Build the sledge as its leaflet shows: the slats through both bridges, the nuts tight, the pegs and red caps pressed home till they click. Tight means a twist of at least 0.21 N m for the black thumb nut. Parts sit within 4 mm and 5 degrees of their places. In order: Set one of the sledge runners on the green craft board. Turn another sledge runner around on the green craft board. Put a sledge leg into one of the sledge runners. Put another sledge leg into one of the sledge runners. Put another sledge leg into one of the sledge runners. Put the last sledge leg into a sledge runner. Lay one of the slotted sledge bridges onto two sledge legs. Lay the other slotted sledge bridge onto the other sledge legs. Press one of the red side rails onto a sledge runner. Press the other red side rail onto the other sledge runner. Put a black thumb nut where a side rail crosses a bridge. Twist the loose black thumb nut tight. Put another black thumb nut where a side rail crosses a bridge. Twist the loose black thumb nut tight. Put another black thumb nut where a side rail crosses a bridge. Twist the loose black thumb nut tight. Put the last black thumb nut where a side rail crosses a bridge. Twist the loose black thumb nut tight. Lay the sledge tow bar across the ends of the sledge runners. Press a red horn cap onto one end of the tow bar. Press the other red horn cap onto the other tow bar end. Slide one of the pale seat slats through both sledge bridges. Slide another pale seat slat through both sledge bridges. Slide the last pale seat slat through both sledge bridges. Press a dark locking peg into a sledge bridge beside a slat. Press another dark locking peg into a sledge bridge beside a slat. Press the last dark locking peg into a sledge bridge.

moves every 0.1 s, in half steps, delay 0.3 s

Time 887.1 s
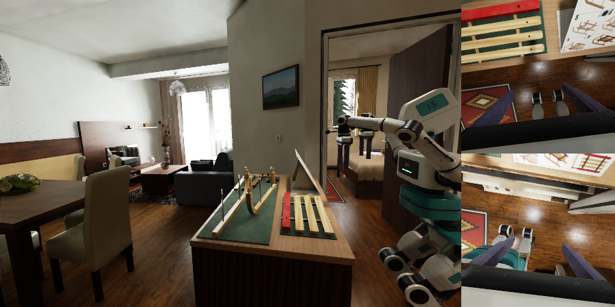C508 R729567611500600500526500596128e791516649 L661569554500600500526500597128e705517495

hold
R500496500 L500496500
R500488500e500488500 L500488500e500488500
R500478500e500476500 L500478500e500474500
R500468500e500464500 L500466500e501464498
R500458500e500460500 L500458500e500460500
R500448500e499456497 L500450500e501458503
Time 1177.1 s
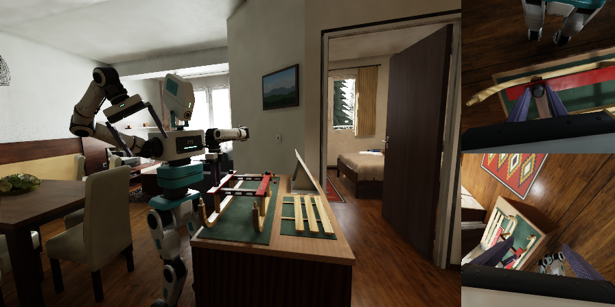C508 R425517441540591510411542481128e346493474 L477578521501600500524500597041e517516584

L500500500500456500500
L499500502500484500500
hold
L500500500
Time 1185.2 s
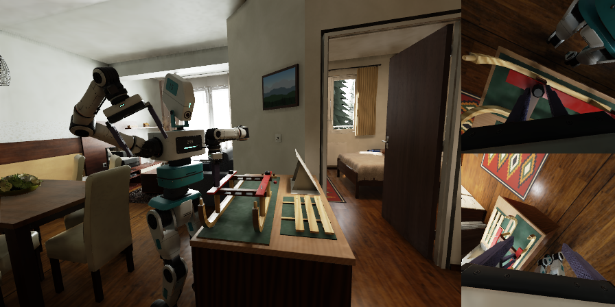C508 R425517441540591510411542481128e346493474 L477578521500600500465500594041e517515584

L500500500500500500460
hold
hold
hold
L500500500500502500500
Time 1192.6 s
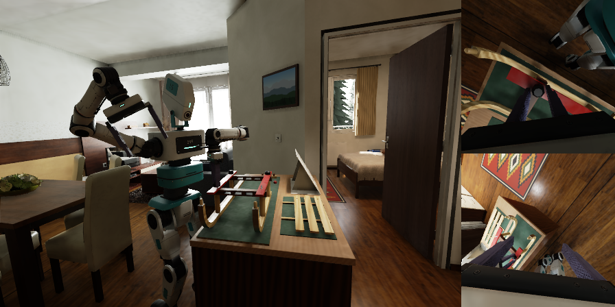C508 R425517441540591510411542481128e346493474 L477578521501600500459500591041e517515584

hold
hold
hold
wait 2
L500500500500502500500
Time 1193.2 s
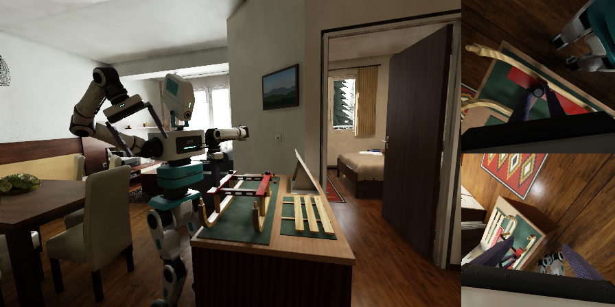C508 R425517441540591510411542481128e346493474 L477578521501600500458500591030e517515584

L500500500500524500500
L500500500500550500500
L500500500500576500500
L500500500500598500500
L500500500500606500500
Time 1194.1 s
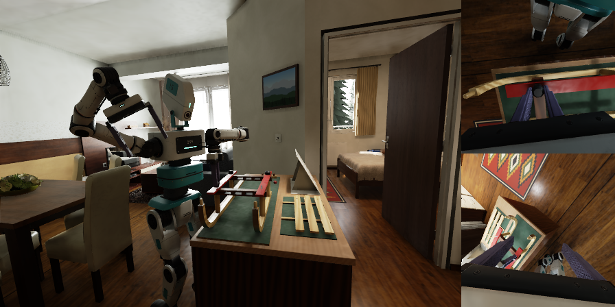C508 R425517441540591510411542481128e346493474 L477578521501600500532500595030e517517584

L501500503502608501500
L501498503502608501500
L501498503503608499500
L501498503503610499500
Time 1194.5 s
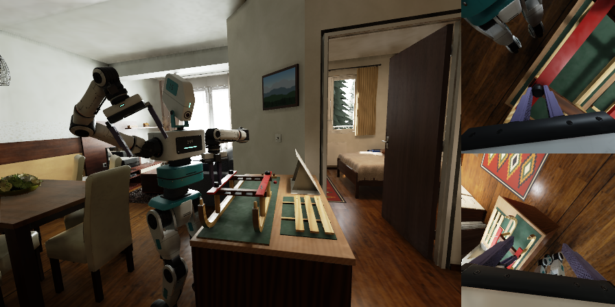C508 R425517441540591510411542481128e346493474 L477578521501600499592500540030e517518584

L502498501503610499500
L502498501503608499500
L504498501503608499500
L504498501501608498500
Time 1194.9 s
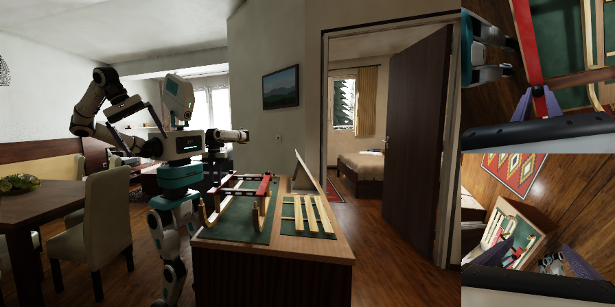C508 R425517441540591510411542481128e346493474 L477579521500600499591500459030e518520584

L504498501501608498500
L504498501501610498500
L504498501501610498500
L504498501501608498500
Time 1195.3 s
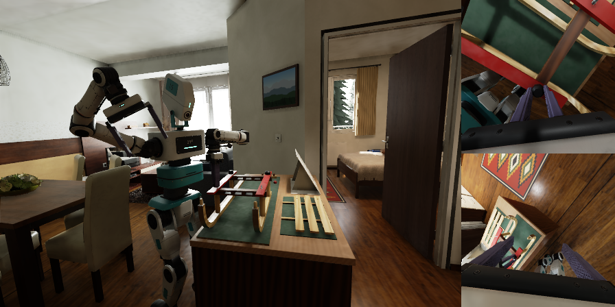C508 R425517441540591510411542481128e346493474 L477579521500600500531500405030e518521584

L503498499501608498500
L503498499501608498500
L503498499501608498500
L503498499501608498500
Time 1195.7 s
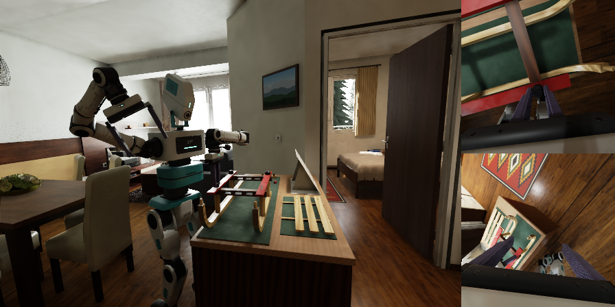C508 R425517441540591510411542481128e346493474 L477579521500600500442500419030e517523583

L503498499501608498500
L503498499498594499500
L503498499498574499500
L503498499501546498500
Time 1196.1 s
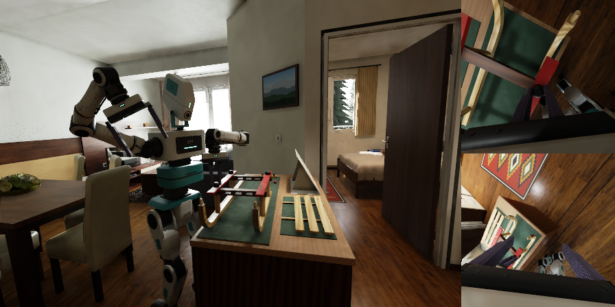C508 R425517441540591510411542481128e346493474 L477579521500600500402500478030e517523583

hold
hold
L501498498498500499511
hold
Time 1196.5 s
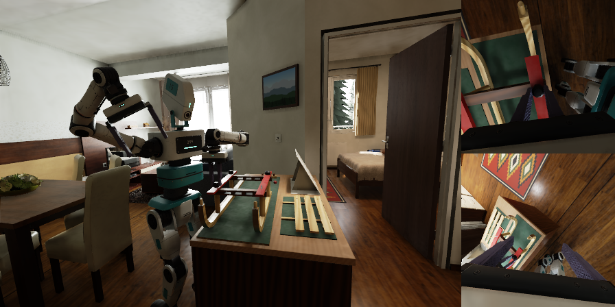C508 R425517441540591510411542481128e346493474 L477579521500600501406500534030e517524583

hold
hold
L500500500500498500500
L499500502500478500500
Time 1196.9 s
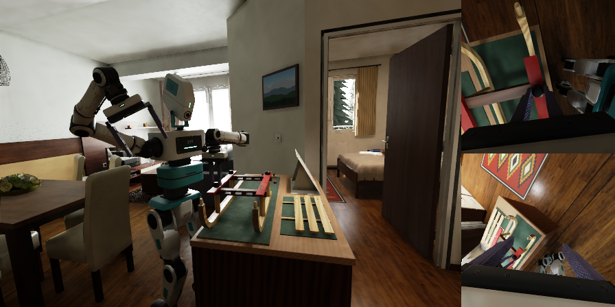C508 R425516441540591510411542481128e346493474 L477579521500600500406500535036e517523583

L499500502500452500500
L500500500500428500500
L500500500500410500500
L500500500500402500500
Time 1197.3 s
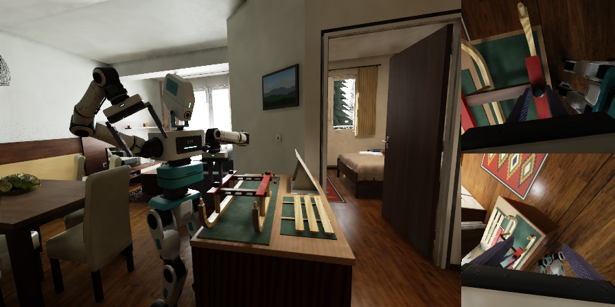C508 R425517441540591510411542481128e346493474 L477578521500600500403500523041e517523583

L500500500500400500500
L500500500500400500500
L500500500500400500500
L500500500500398500500
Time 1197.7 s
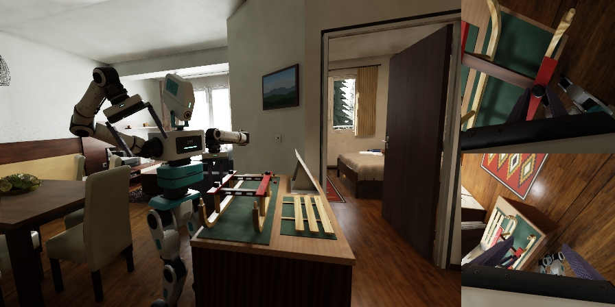C508 R425517441540591510411542481128e346493474 L477578521501600500410501456041e517522583

L500500500500398500500
L500500500500400500500
L500500500498400499500
L498500499498400499500
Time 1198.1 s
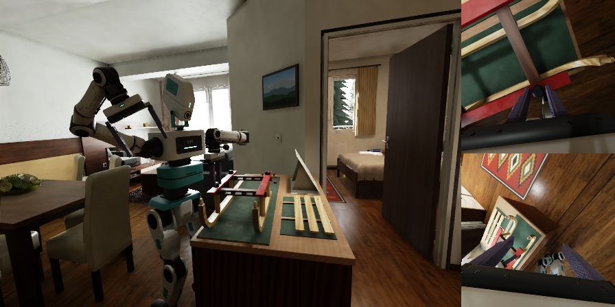C508 R425517441540591510411542481128e346493474 L477578521501600500457501410041e517522583

L500500500500400500500
L500500500500400500500
L500500500498398499500
L500500500498398499500
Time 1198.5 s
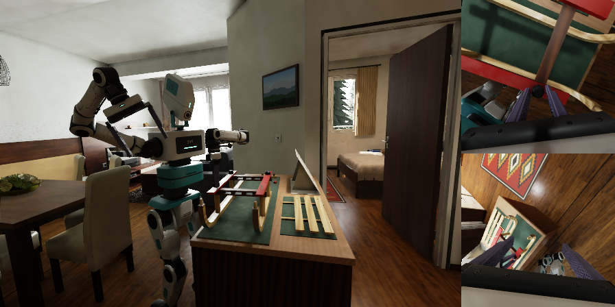C508 R425517441540591510411542481128e346493474 L477578521501600500532500405041e517521583

L500500500500400500500
L500500500500400500500
L500500500498400499500
L500500500498400499500
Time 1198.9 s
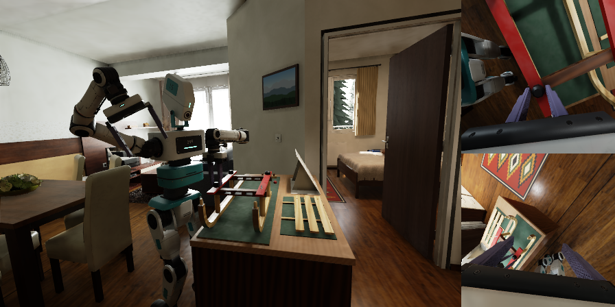C508 R425517441540591510411542481128e346493474 L477578521501600500589499455041e517519584

L500500500500400500500
L500500500500398500500
L500500500500400500500
L500498500500414500500
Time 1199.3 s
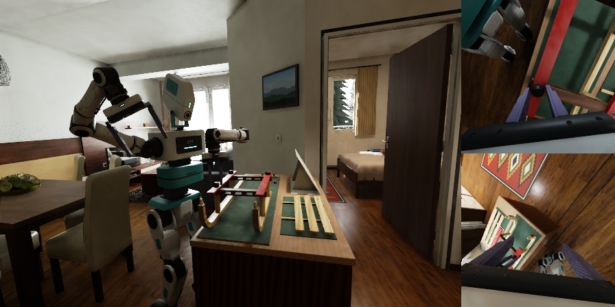C508 R425517441540591510411542481128e346493474 L477578521501600500596499530041e517518584

L500498500498430499500
L500500500498458499500
L500502500500486500500
hold
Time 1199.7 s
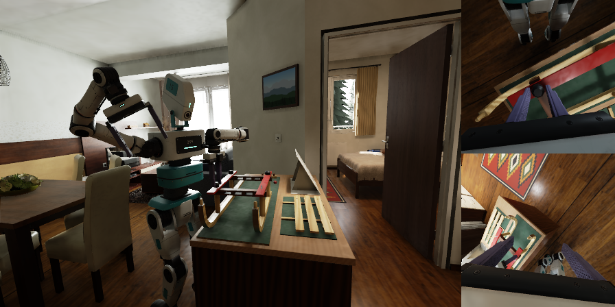C508 R425517441540591510411542481128e346493474 L477578521501600501551499586041e517516584

hold
L500500500500500500460
hold
hold
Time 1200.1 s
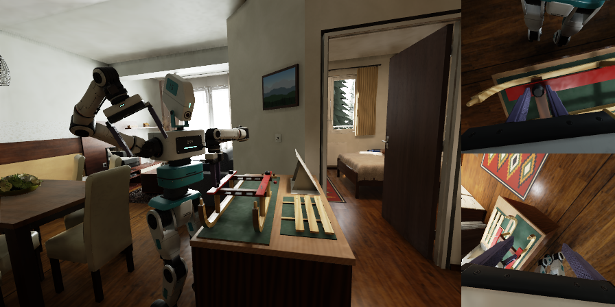C508 R425517441540591510411542481128e346493474 L477578521501600500534500594041e517516584

hold
hold
hold
L500500500500502500500
L500500500500522500500
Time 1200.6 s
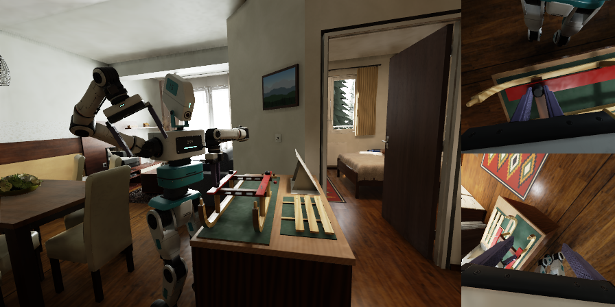C508 R425517441540591510411542481128e346493474 L477578521501600500534500594030e517516584

L500500500500548500500
L500500500500574500500
L500500500502592501500
L500500500502600501500
L502500501502604501500
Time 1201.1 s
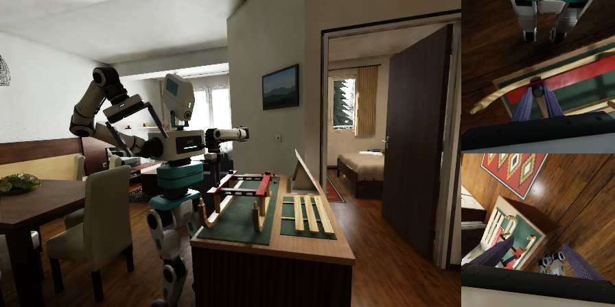C508 R425517441540591510411542481128e346493474 L477578521501600500551500586030e517516584

L502500501502604501500
L502500501502602501500
L502500501502602501500
L502498501503604499500
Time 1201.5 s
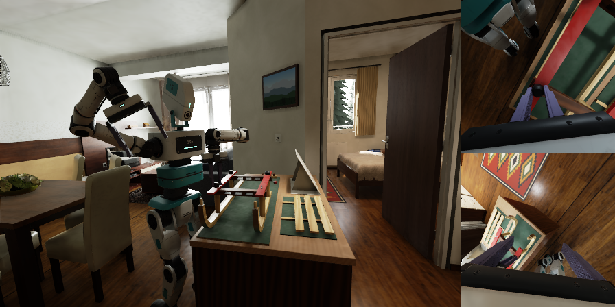C508 R425517441540591510411542481128e346493474 L477578521501600500596500529030e517518584

L502498501503604499500
L502498501503604499500
L502498501501604498500
L502498501501602498500
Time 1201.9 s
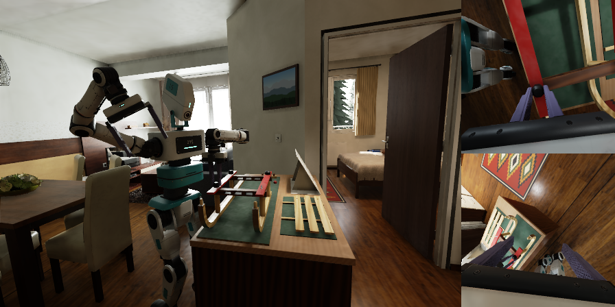C508 R425517441540591510411542481128e346493474 L477578521500600500588500452030e517520584

L502498501501602498500
L502498501501604498500
L502498501501604498500
L502498501501604498500
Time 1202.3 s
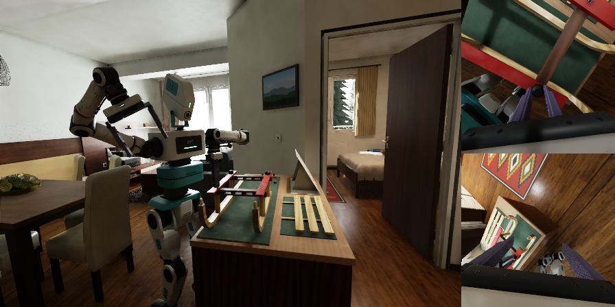C508 R425517441540591510411542481128e346493474 L477579521500600500528500404030e517521584

L502498501501604498500
L503498499501602498500
L503498499501588498500
L503498499501572498500
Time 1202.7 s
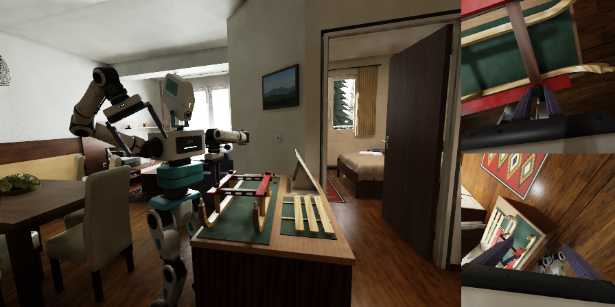C508 R425517441540591510411542481128e346493474 L477579521500600500451500413030e517522584

L503498499501558498500
L503498499501548498500
L503498499501538498500
L503498499501530498500
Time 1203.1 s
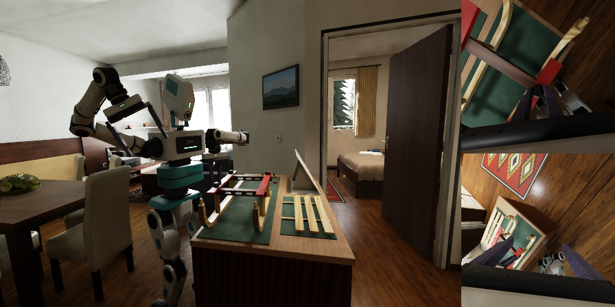C508 R425516441540591510411542481128e346493474 L477579521500600500406500467030e517523583

L502498501500524500500
L502498501500518500500
hold
L502498501500506500500
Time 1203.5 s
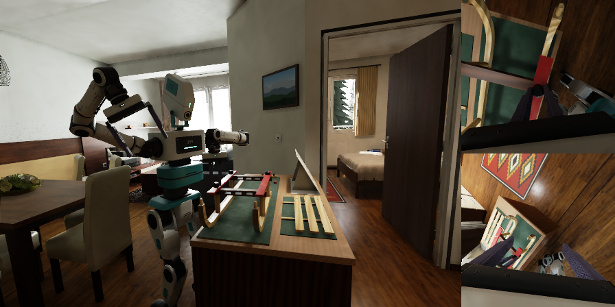C508 R425516441540591510411542481128e346493474 L477579521500600500401500489030e517523583

hold
hold
L502498501501504498512
hold
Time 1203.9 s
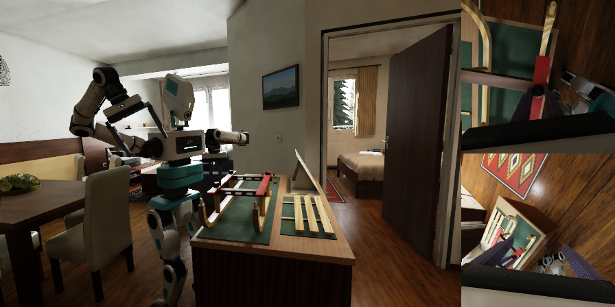C508 R425517441540591510411542481128e346493474 L477579521500600500400500496030e517523583

hold
hold
L498500499500502500500
hold
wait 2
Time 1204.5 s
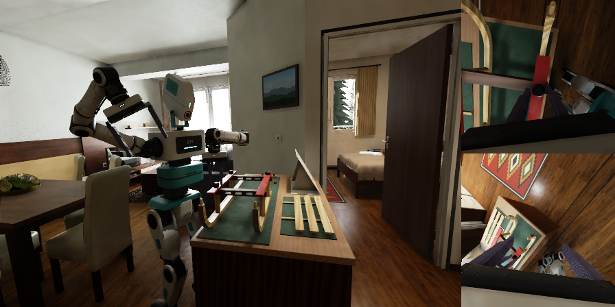C508 R425516441540591510411542481128e346493474 L477578521501600500400501497042e517523583

L503476503500498500500
L507454511500496500500e505458512
L516456528500488500500e516454530
L527472546500478500503e527478546
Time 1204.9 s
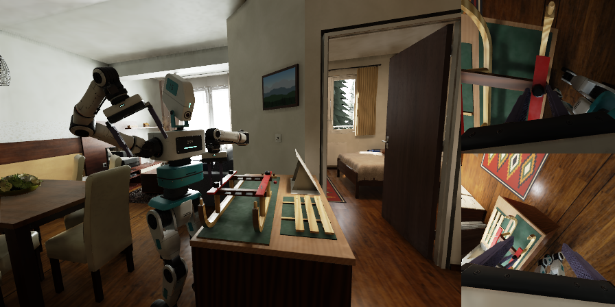C508 R425517441540591510411542481128e346493474 L477576521501600500400501497042e517522583

L540490565500470500500e536494564
L549502577500464500504
L550506581502462501500
L549508583502462501503
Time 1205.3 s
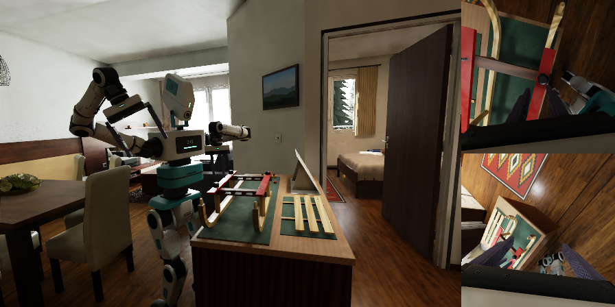C508 R425517441541591510411542481128e346493474 L483570531501600500402501482042e523515593

L549510583502462501500
L550512581502462501500
L550510581502464501500
L550510581502464501500
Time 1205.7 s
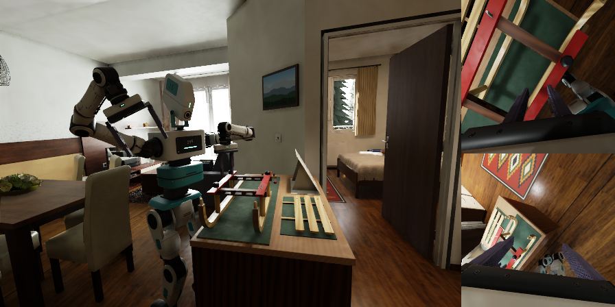C508 R425517441541591510411542481128e346493474 L493571547501600500409501458049e529517608

L550510581502462501500
L552510582502462501500e490504602
L552510582500462500500
L550510581500462500500
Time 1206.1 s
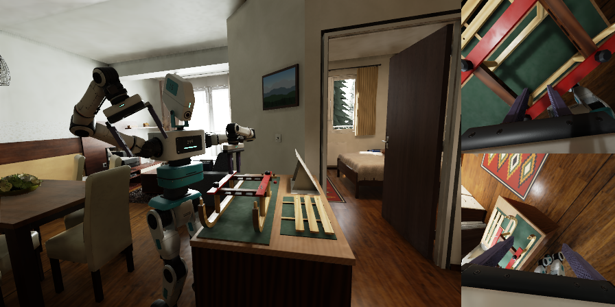C508 R425517441541591510411542481128e346493474 L504574565500600500425500434049e532520630

L549510583503464499500
L550510581503464499500
L550512581502462501500
L550516581502462501500
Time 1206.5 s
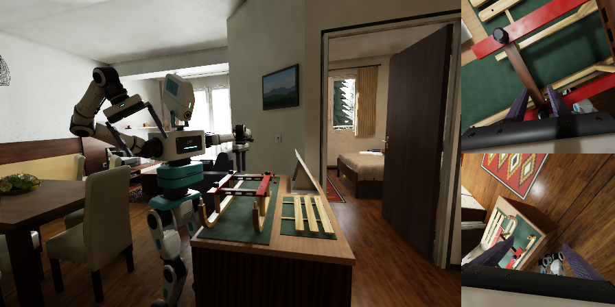C508 R425516441541591510411542481128e346493474 L515576583500600499448499415049e528522654

L550524581501462498500
L550530581501462498500
L550532581500464500500
L552532582500464500500
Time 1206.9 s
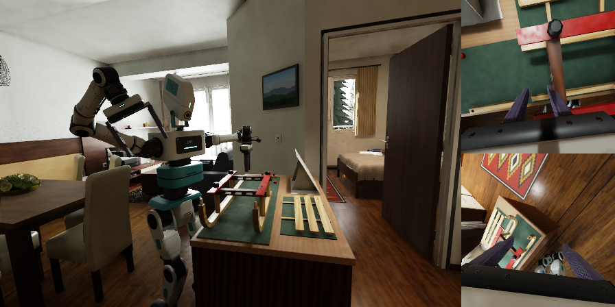C508 R425517441541591510411542481128e346493474 L527579601500600500474500403049e519525672

L552534582503462499500
L550534581503462499500
L550534581501462498500
L550534581501462498500
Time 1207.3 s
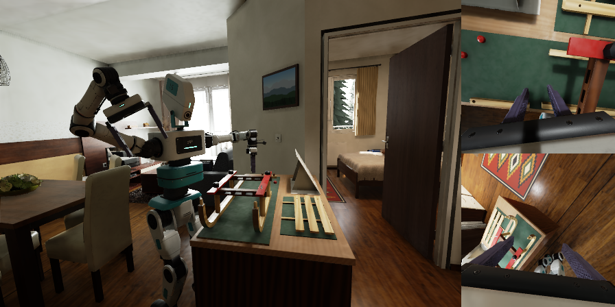C508 R425517441541591510411542481128e346493474 L538586619500600500503500400049e508526686

L550532579500464500500
L552532580500464500500
L552534582501462498500
Re500498500 L550534581501462498500e492506506
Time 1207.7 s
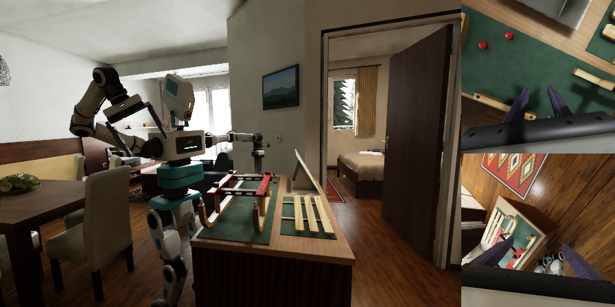C508 R425516441541591510411542481128e346493474 L549594637500600500532500405049e499526693

L550534581501462498500
L552534580501462498500
L550534581503464499500
L547530576503466499500
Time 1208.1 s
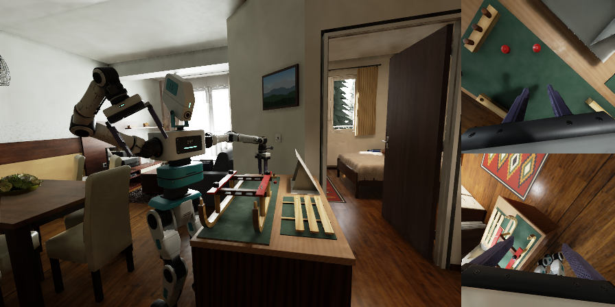C508 R425516441540591510411542481128e346492474 L560601655500600499557500418049e497526695

L538524558501472498500
L527518540501480498500
L515510519
L504502506
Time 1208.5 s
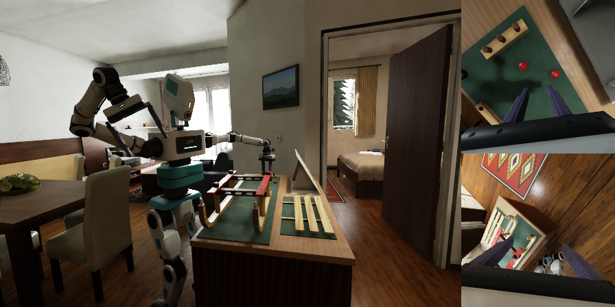C508 R425517441540591510411542481128e346492474 L571609674500600500579500438049e500527692

hold
hold
B500500501
B500500510
